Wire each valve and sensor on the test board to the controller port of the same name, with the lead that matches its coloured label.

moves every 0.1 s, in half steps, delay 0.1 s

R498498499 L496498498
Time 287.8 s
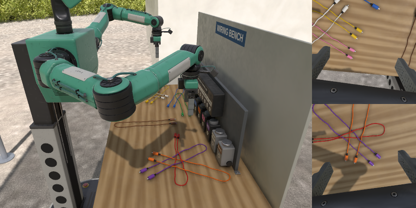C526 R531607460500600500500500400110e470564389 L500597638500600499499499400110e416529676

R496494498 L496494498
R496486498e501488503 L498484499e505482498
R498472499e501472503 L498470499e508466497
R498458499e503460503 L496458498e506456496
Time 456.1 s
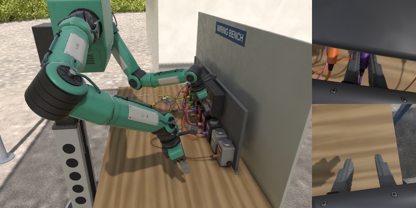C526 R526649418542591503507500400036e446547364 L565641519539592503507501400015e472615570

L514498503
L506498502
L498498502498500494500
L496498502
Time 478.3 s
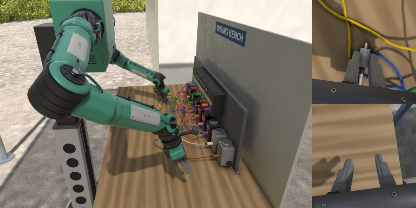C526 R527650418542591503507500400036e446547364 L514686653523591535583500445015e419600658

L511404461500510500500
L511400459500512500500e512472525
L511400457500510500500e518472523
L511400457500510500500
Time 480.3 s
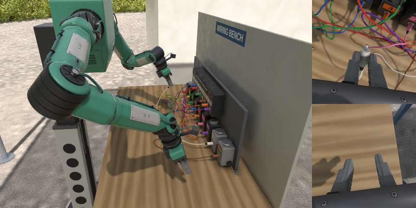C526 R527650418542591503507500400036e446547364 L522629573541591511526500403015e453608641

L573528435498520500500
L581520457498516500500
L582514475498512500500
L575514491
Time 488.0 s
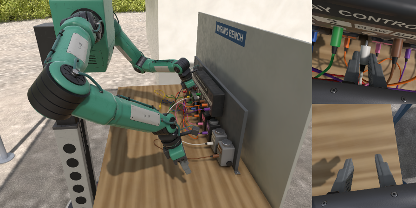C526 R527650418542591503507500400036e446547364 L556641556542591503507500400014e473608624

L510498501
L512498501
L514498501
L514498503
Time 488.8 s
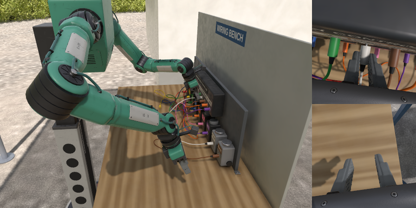C526 R526649418542591503507500400036e446547364 L561641556541591503507500400014e476607622

hold
L524498506
L516500505
L506500504
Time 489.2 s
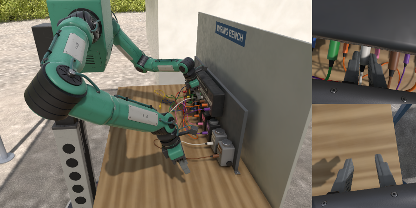C526 R526649418542591503507500400036e446547364 L561641556539592503507500400014e477606621

L498500504
L496500502
hold
hold
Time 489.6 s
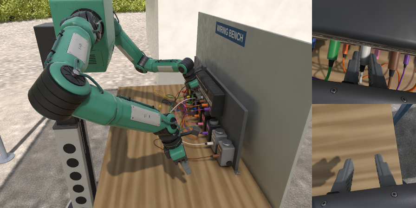C526 R527650418542591503507500400036e446547364 L561641556541591503507500400014e476607622

L498500502500500498522
hold
hold
hold
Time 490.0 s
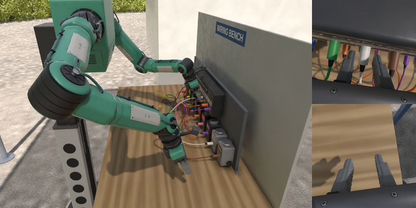C526 R527650418542591503507500400036e446547364 L561641556542591503508500400037e476607622

L488486503
L472464500e501494514
L451446507
L435438520500496500500
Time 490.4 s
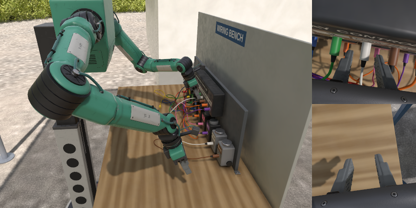C526 R527650418542591503507500400036e446547364 L559638556542591503508500400036e475607624

L425448541500492500500
L422472563498486500500
L422490581500484500500
L424496585500484500500
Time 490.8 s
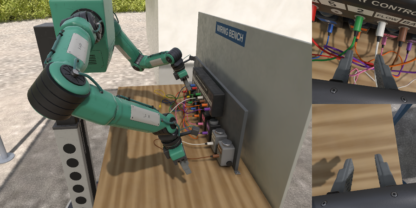C526 R527650417542591503507500400036e446547364 L543628564542590505513499401036e467606633

L424498587500482500500
L426500585500482500500e425476569
L426502583500480500500e423470569
L422504583500478502500
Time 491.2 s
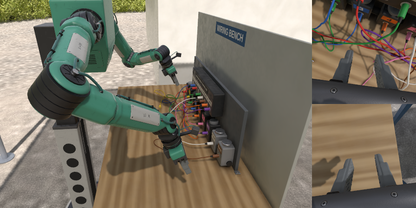C526 R527650418542591503507500400036e446547364 L528627583542590510526499403036e451604648

L419510579500472502500
L417518573500464500500
L413528566500456500500
L410538558502446500500
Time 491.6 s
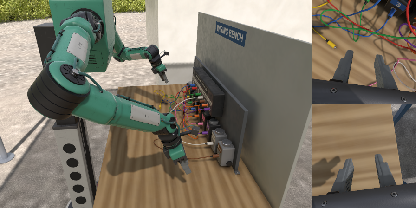C526 R527650418542591503507500400036e446547364 L511630599538591518546499411036e432597660

L413546542502438500500e430508493
L418554529500434500500e437522476
L425558517500434500500e442534462
L429558511502434500500e445540452
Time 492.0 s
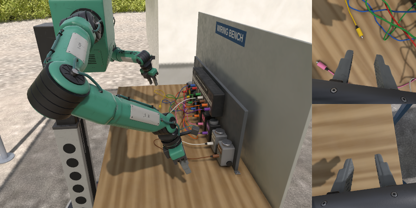C526 R526649418542591503507500400036e446547364 L492640609526591532580499439036e416597660

L431558507502434500500e446542444
L432560503500434500500e444538442
L432562503500432500500e444532442
L433564506500434500500e442528440
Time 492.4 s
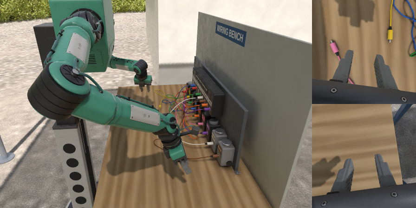C526 R527650418542591503507500400036e446547364 L477653611507591541599499485036e403605649

L440570504500440500500e446524442
L446580502500448500500e453520447
L462576501500462500500e469514458
L482562503500482498500
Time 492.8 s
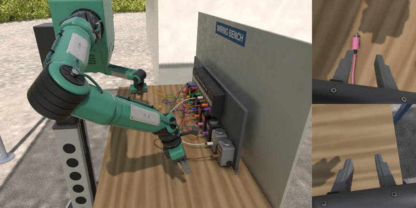C526 R527650418542591503507500400036e446547364 L464669612488591540595499531036e391610636

L494540502
L498518500500500500500
hold
hold
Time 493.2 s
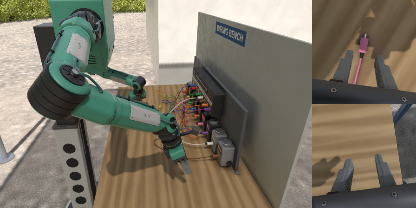C526 R527650418542591503507500400036e446547364 L462678612485591539592499539036e390612632

hold
L493518512500502500500
L489538519
L489540519498502502500
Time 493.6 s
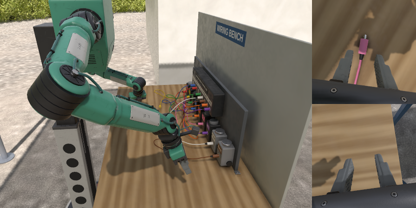C526 R527650418542591503507500400036e446547364 L461681613485591539593499538036e389612632

L491532515
L493528514500502500500e501496508
L493524512500502498464
L495514508
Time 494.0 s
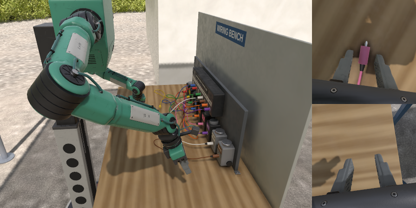C526 R527650418542591503507500400036e446547364 L460688616484591539593500537036e389611633

L498504502500500500500
hold
L500494500500502500500
L512468495500518500500
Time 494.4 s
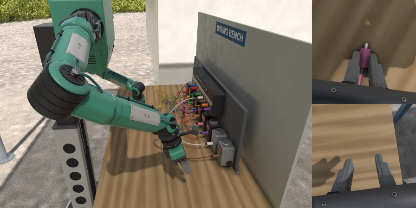C526 R527650418542591503507500400036e446547364 L460689616485591539593500537015e389611634

L525438490500536500500
L535414488500550500500e524474556
L539402485500558500500e534470564
L541396483500560500500e538468563
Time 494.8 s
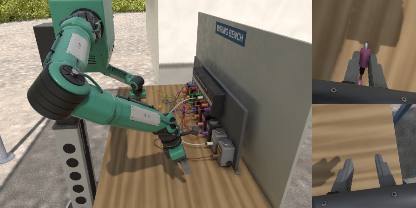C526 R527650418542591503507500400036e446547364 L466675614497591542600500508015e392608640

L541398483500560500500e542468557
L545400481500562502500e551468553
L554404476500564502500e557474548
L564414468498564500500e568484535
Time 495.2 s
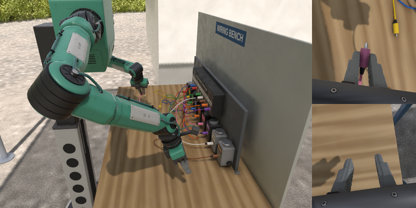C526 R527649418542591503507500400036e446547364 L476652609516591539592500462015e401600653

L575426461500564500500e577494523
L585446452500562500500e584506506
L594462446500558500500e587514494
L596476444498554500500
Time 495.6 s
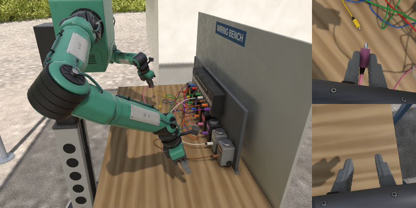C526 R527649418542591503507500400036e446547364 L493638600532591527565500424015e417599658

L598482442498552500500
L598488446498548500500
L599492453498544500500
L601496461500540498500e582500479
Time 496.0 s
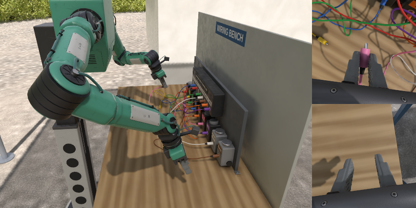C526 R527650418542591503507500400036e446547364 L515635587540591513532500405015e436603654

L604498469500534498500e580496477
L598504480498524500500e568496476
L589510492498514500500
L578516499498508498500
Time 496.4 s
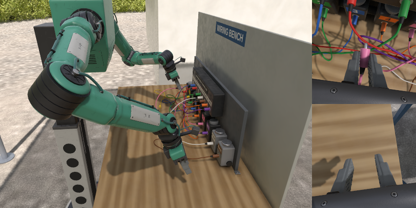C526 R527650418542591503507500400036e446547364 L537636581542591504510500400015e452602649

L568518503
L558518506
L546516505500500500500
L526510504
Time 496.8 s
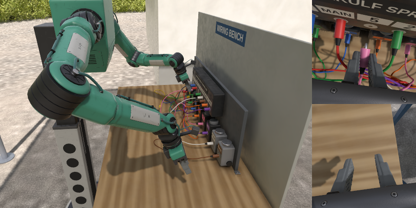C526 R527650418542591503507500400036e446547364 L552640581542591503508499400015e461603644

hold
hold
hold
hold
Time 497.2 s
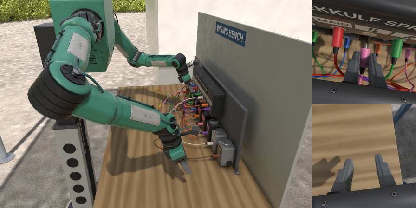C526 R527650418542591503507500400036e446547364 L554641581542591503507500400015e463603642

hold
L508500501500502500500
L516502499
L518502501
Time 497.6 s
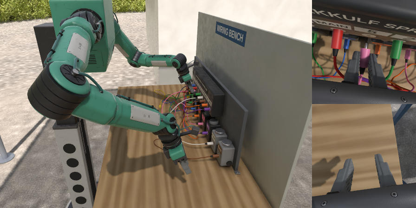C526 R527650418542591503507500400036e446547364 L556641581542591502507500400015e463603642

L516500503
L514498503
L516498503
L528496504
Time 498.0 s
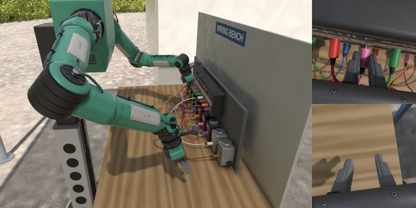C526 R526649418542591503507500400036e446547364 L559641581541591502506500400015e465603640

L540496505
L536498506
hold
L522498505
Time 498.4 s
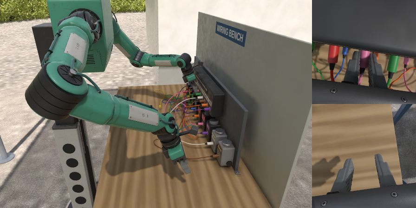C526 R526649418542591503507500400036e446547364 L561641581540592502506500400015e468602639

L516498505
L506498504
L496498502
L494498502
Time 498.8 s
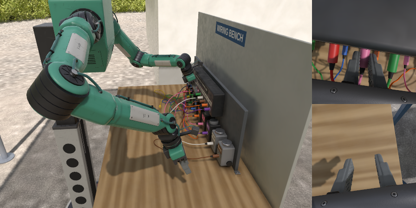C526 R527650418542591503507500400036e446547364 L561641581541591502506500400015e468602639

hold
L496498502
hold
L496498502500500500521
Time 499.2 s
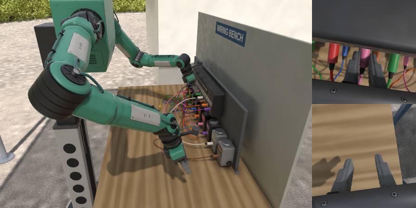C526 R527650418542591503507500400036e446547364 L561641581542591502506500400015e466603640

hold
hold
hold
L496496502
